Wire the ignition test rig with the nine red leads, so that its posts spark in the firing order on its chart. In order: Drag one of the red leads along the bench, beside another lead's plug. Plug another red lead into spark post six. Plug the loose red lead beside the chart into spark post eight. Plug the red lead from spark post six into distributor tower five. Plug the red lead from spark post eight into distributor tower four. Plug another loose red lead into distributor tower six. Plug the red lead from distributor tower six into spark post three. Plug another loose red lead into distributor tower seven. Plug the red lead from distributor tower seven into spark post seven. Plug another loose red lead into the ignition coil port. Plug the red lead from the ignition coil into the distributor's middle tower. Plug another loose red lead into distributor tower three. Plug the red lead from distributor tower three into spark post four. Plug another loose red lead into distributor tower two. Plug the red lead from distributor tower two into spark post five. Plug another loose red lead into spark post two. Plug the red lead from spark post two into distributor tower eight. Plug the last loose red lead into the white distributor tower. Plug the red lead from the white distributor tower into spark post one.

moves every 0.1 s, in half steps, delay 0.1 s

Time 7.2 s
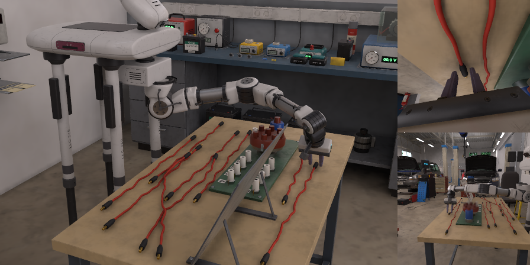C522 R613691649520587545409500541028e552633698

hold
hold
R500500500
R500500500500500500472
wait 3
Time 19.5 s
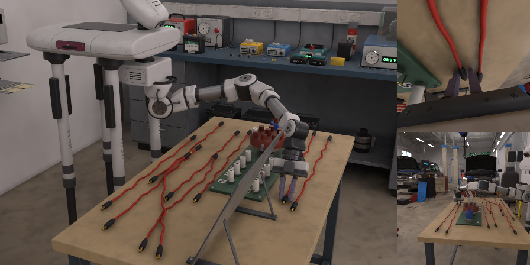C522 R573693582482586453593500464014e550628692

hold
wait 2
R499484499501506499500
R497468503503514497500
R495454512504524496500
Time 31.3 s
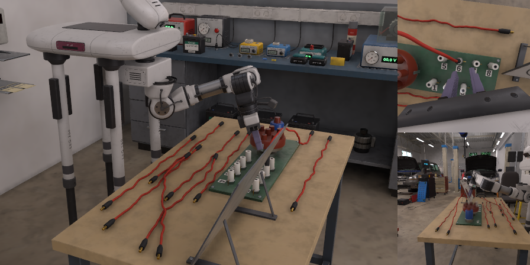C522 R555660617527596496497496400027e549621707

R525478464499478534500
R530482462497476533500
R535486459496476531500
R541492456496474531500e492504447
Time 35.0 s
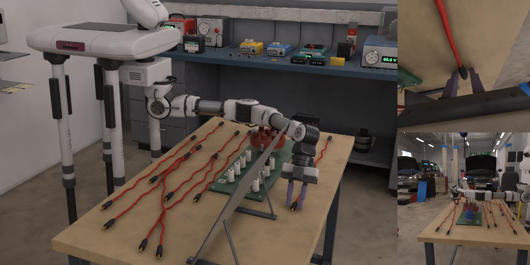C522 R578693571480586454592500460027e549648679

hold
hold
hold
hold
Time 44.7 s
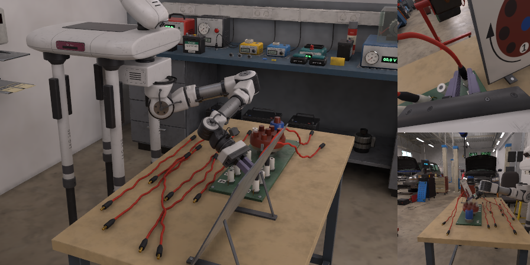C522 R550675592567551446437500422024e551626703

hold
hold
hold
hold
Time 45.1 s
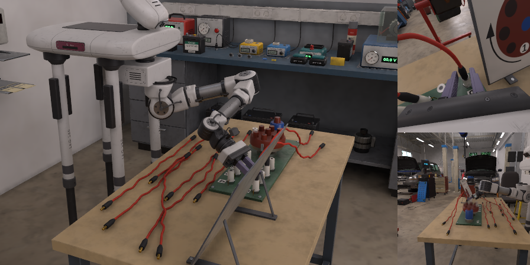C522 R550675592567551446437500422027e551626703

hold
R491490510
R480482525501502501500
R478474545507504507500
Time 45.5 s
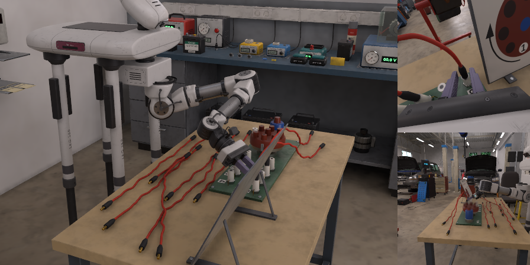C522 R549674593567550445437500422027e550626703

R487476561515508514500
R506480571523510519500
R519486574528514523500e486490598
R526488575529514527500e488514595
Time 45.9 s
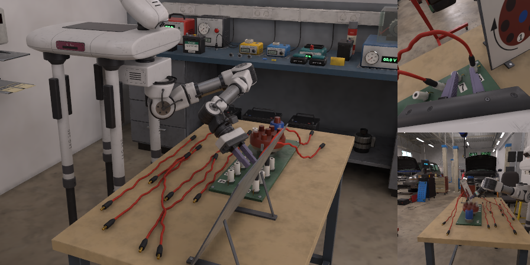C522 R547670605559562448432502426027e549621716

R526488575529516527500e487518588
R527486577529516527500
R526486578529516524500
R529486581529514524500
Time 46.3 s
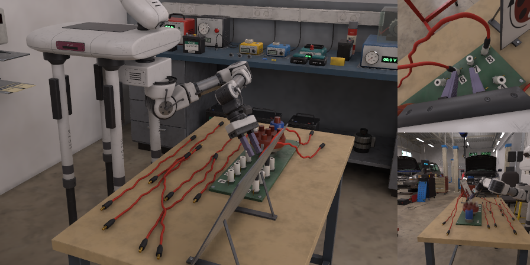C522 R553667621540581457424503435027e545623733

R533486582529516524500
R542484585531518523500
R548486590529520521500
R556486592529522519500
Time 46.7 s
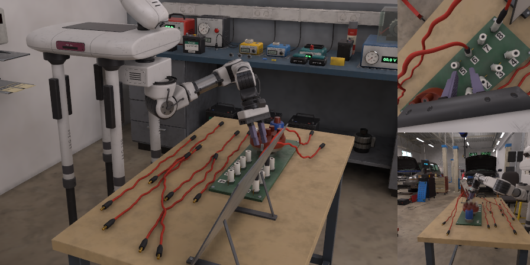C522 R560664638522593471417503445027e541623743

R562486595530522517500
R566488593530524514500
R570488592527524512500
R575490590524524509500e493486505
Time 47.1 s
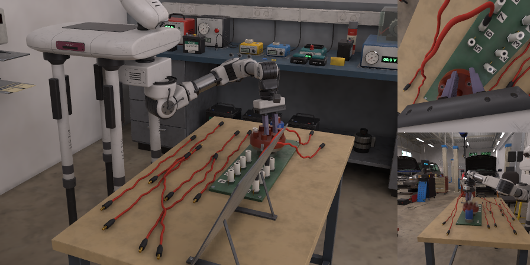C522 R572661657508599487409502460027e539623748

R577490590524524509500
R577492590524524506500
R577494590524524506500
R578500593526526505500
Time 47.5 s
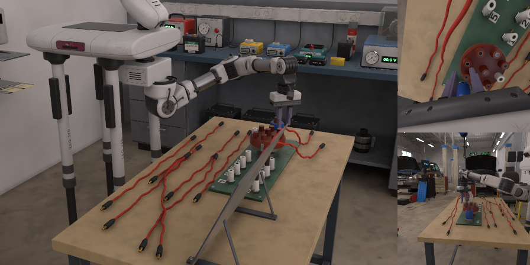C522 R587660675501600502403501476027e538621748

R576508594524528503500
R572518596524528500500
R568526598525530499500
R564536596527530497500
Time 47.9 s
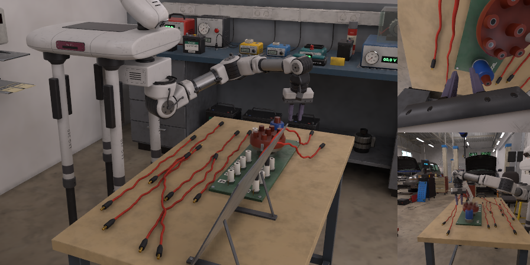C522 R601662694500598517400501495027e539620747

R561542597528532496500
R562546595527532495500
R562548592524530495500
R563552588521528495500
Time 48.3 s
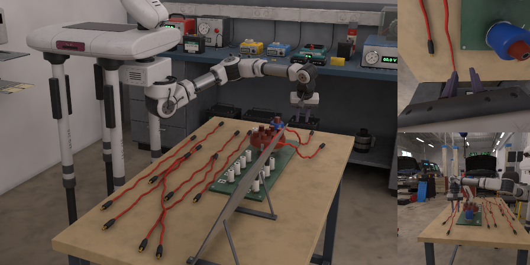C522 R613670713507594534401501517027e538622749

R561552581521526495500
R557548568518524495500
R546540553515520495500
R534528537511514497500
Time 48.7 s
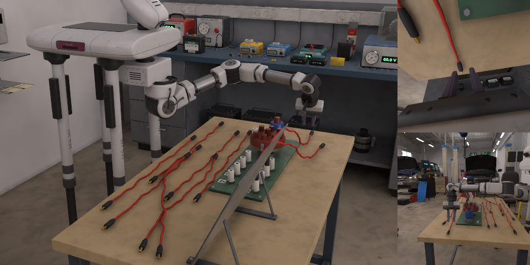C522 R624680729515589543406500533027e538626751

R522518523507508498500
R512510511
hold
hold
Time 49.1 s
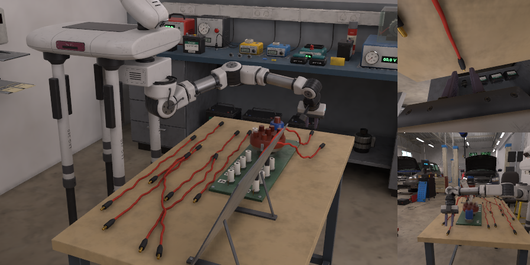C522 R627683733518587546407499537027e539628751

hold
hold
R504516504500500497500
R507532507
R508542512
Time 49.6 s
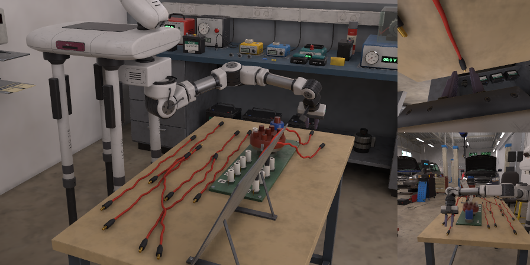C522 R628685734519587546407500538027e539628751

R508538512
R508528512
R506520511
R503512506
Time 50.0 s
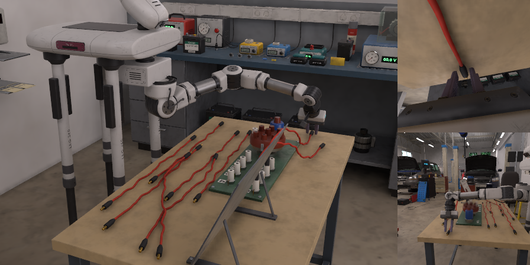C522 R629692736519587546407500537027e539632752

hold
R500500500
R500500500500500500473
hold
R500500500
hold
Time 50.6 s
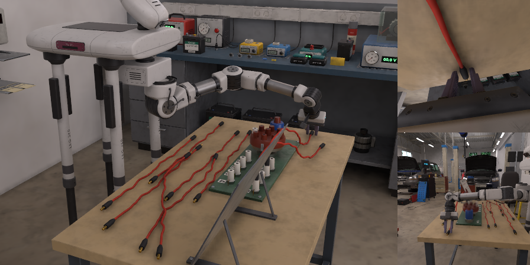C522 R630693737519587546407500538027e539633752

hold
hold
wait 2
R499482499494498500500
R496464496487494502500
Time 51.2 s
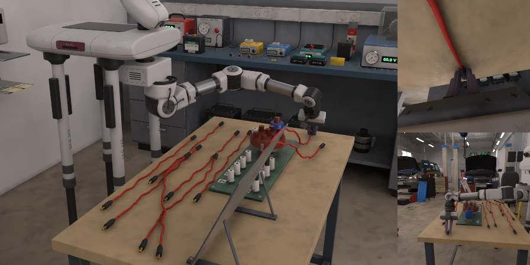C522 R630693737519587546407500538014e539633752

R490452491479492505500
R482454481473490508500
R473456476469488510500
R468458470465486511500
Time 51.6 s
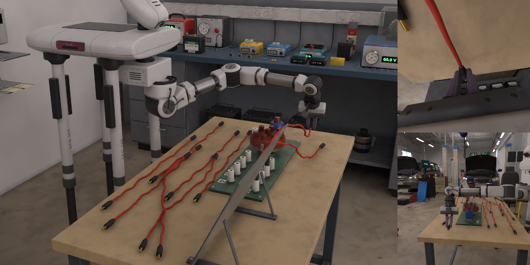C522 R627684734514593534405502532014e538630753

R463460466464484510500
R463462463464484510500
R461462459462484509500
R460464455462484509500
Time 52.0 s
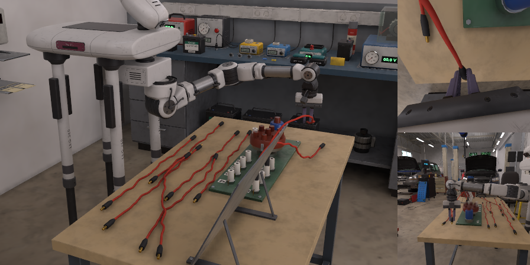C522 R620676727505599510402503521014e536629757

R458464448462484509500e484518526
R455466442464486507500
R452466437462484506500
R450468433462484503500
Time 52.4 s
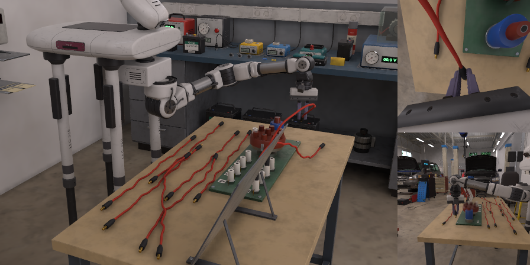C522 R612669717501599485400502510014e532632762

R449468426462484503500
R449470423463484502500
R447472422462482500500
R449472423463480499500
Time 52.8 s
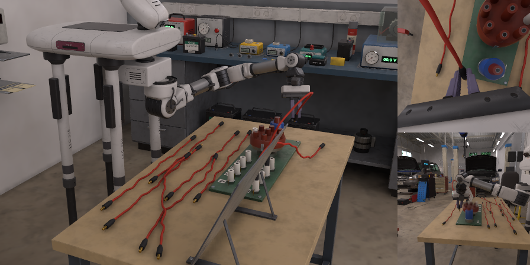C522 R602662702503592461400502497014e528636769

R452474426464476497500
R455478428469474496500
R459484432471472493500
R465486438473470491500
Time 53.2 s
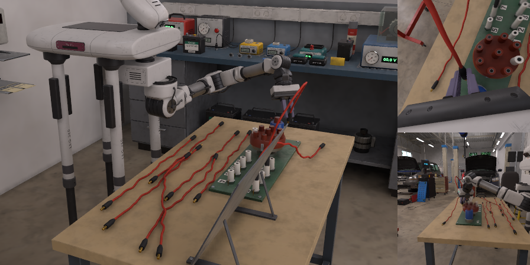C522 R592657687514580442402502480014e522643775

R469490445476468491500
R471492449477468490500
R474494454477468490500
R479494461478466491500
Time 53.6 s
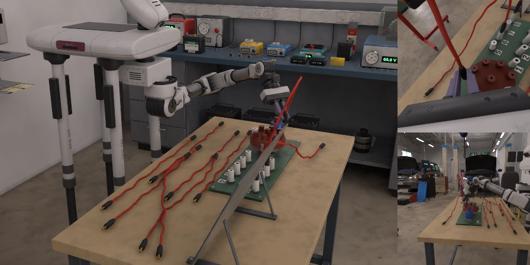C522 R586654676533569435409504458014e516646780

R483496468480466490500
R483498471480468490500
R486498479481472491500
R489498485484478494500
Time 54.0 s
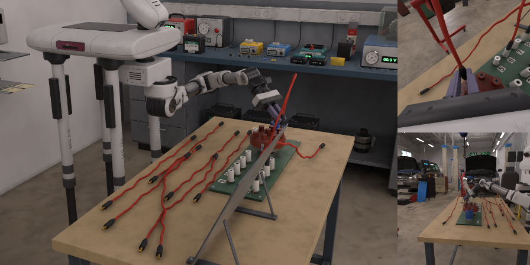C522 R583654670552556435421502439014e511646783

R494500492490484496500
R495500493493490496500
hold
hold
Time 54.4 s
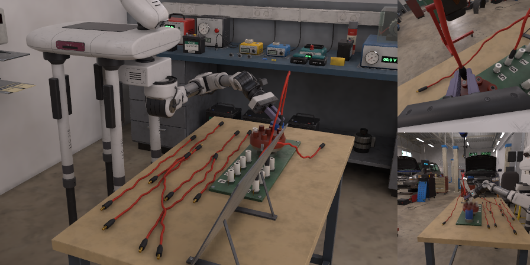C522 R581653668560550437428500431014e510647784

hold
hold
hold
hold
hold
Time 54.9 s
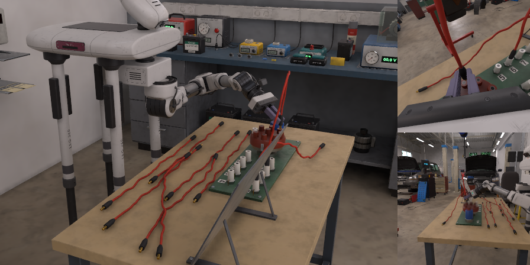C522 R581653668560550437428500431014e510647784

hold
R504508504
R509516508
R509520511
R506518508
R503516503
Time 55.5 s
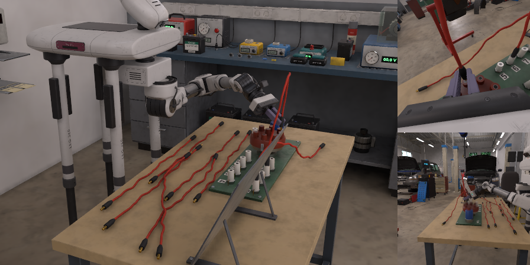C522 R583656669560550437428500431014e509649784

R500514500
R499514499
R500518500
R500522500
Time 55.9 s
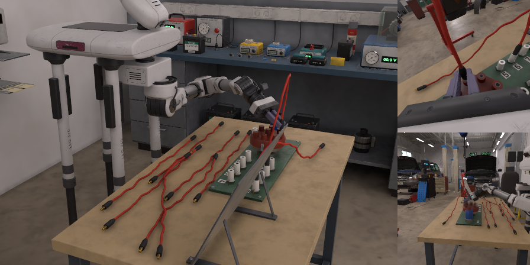C522 R583658669560549437428500431014e509651785

R500526500e499504499
R500526500
R500530500
R501528499
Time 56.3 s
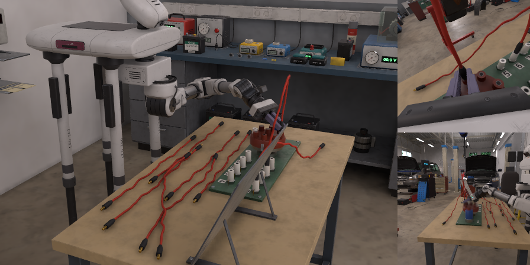C522 R583661669561548437428501431014e508653785

R501522499
R501512499
R501500499
R501498499
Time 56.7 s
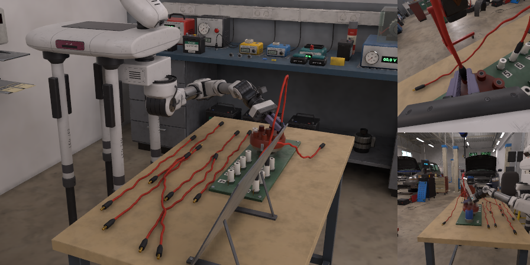C522 R583661670561548437428500431014e508654785

hold
hold
hold
hold
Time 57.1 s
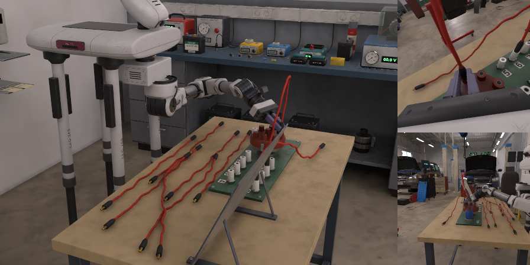C522 R583661669560550437428500431014e508652785

hold
R500498500500500500512
hold
hold
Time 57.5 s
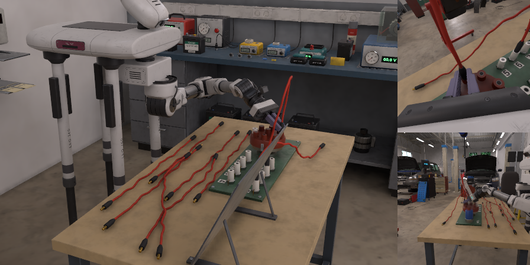C522 R583661669560550438428500431014e509652785

hold
hold
hold
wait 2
R489492512503504503500
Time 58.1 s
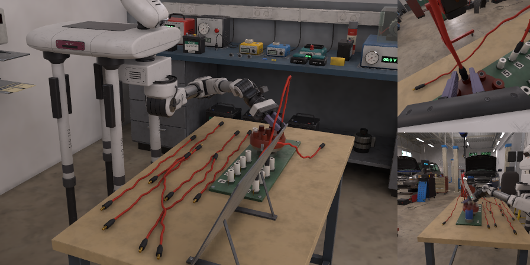C522 R583661669560550437428500431026e509652785

R478484524509510505500
R476482532514516508500
R484488529519522512500
R501496523522526515500
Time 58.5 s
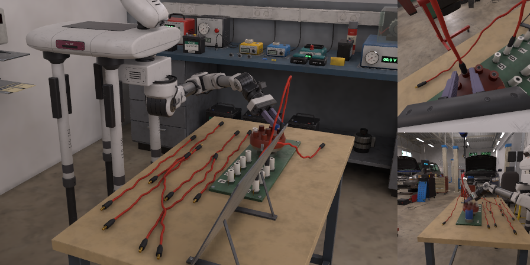C522 R579658674553557437423502437026e505647787

R513502515523530516500
R522506512525530515500
R526506513526530516500
R529506516529528513500
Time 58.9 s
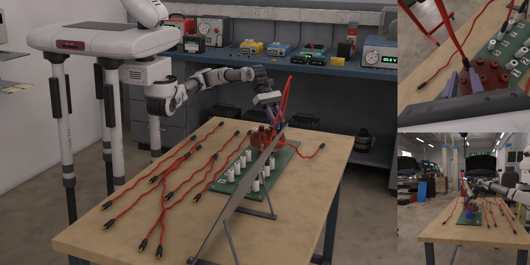C522 R582659677534571439411502454026e510642784

R533504517530526511500
R540504518533522511500
R545502519534520510500
R548502519536520508500
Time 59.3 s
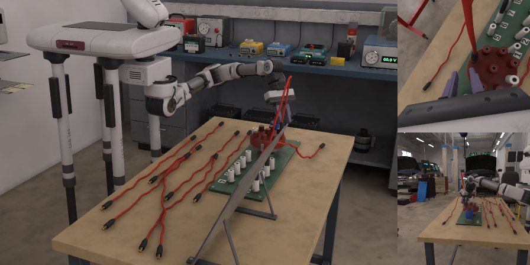C522 R589660681517586451405502470026e520635776

R549502521537520507500
R549504521537520507500
R549508521537520504500
R548512519535522500500
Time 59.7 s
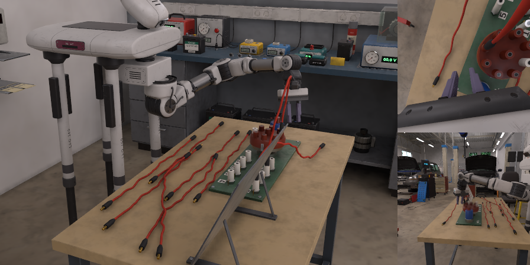C522 R599661685506596472401502485026e530626763

R547514516535522497500
R546518515535524497500
R547522514534526496500
R546526512532526494500
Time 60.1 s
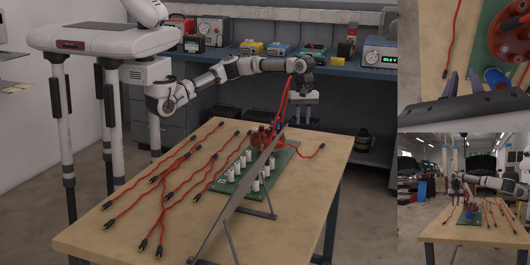C522 R608664688504600495400504502026e537621750

R543528512531528493500
R542528511529528492500
R543530512529528492500
R542532514531528490500
